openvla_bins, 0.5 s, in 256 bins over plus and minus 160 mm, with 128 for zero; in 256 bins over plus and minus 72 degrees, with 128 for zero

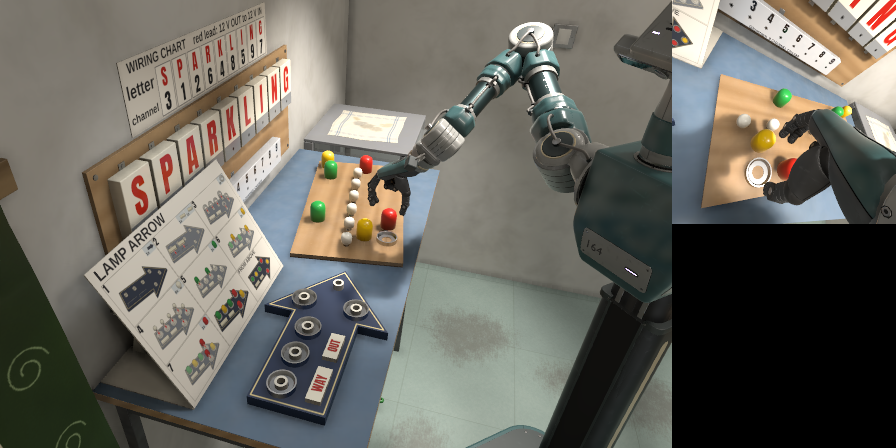R 129 -47 1222, -5 84 53, -81 -34 48, 65, tips 15 7 124, 24 87 126, 6 87 125, -9 40 66, -21 39 59. Base. Camera 758, 3 -83 -55

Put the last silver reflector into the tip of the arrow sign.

130 145 143 127 149 142 172 128 128 128 128 128 128 128 128 128 128 128 128 128 128 128 128 128 128
